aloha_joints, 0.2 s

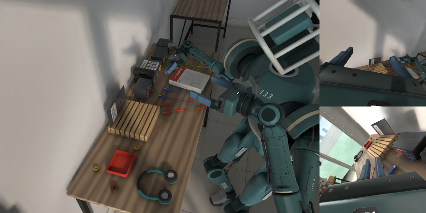R joints -17 31 63 84 -73 98 -45, 298 -530 160, 75 61 -25, 43 -73 -53, 15. L joints 75 50 -27 138 -104 57 26, 366 67 557, 57 -82 -7, -82 -55 -17, 110. Torso joints 412. Base. Camera 664 637 1112, -18 -68 -71, -96 28 -2
[1.303, 0.869, -0.472, 2.403, -1.812, 1.003, 0.457, 1.00, -0.291, 0.547, 1.098, 1.467, -1.274, 1.717, -0.793, 0.13, 0.412, 0.000, 0.000, 0.000]

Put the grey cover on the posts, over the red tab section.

[1.304, 0.869, -0.471, 2.402, -1.811, 1.004, 0.457, 1.00, -0.165, 0.670, 0.933, 1.394, -1.330, 1.702, -0.916, 0.13, 0.412, 0.000, 0.000, 0.000]
